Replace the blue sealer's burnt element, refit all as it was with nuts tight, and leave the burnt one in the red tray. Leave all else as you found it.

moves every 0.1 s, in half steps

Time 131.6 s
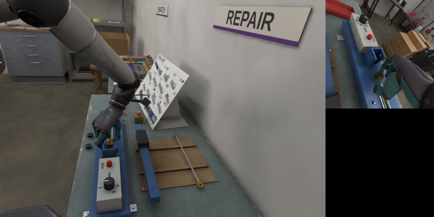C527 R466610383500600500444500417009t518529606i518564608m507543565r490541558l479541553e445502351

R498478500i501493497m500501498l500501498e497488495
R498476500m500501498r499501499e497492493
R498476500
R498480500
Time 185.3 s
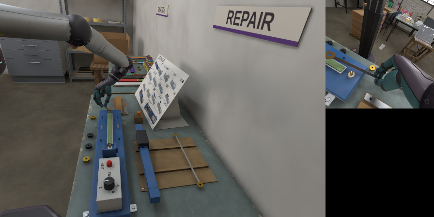C527 R439612466504596472405494468003t515536624i524553626m506555625r490541563l479540557e432523422

R498472498
hold
hold
hold
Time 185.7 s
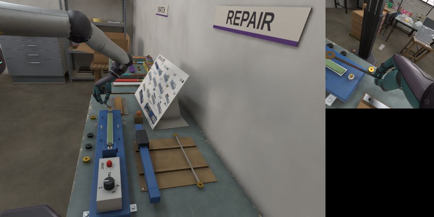C527 R439609466504596472405494468003t515536624i524553626m506555625r490541563l479540557e433520421

R500454490506500501500
R503412480512500502500
R512386461518500503500
R521398443518500503500
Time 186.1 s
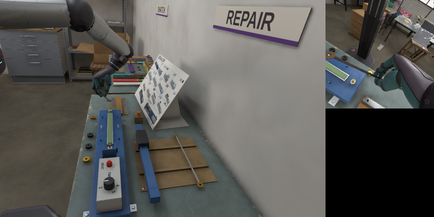C527 R440596463503598478406495467003t515536624i524553626m506555625r490541563l479540557e438510414

R535426423516498503500
R545452410512498502500
R553472395510496504500e523456406
R557484384508496503500
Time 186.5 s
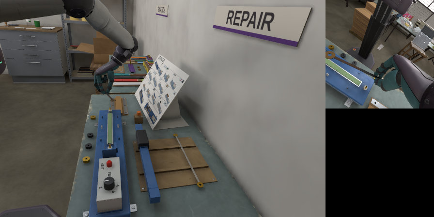C527 R448588449502599486406497466003t515536624i524553626m506555625r490541563l479540557e443499398

R562488378508496503500
R563490374508496501500
R565492375510496502500
R563492374510496502500
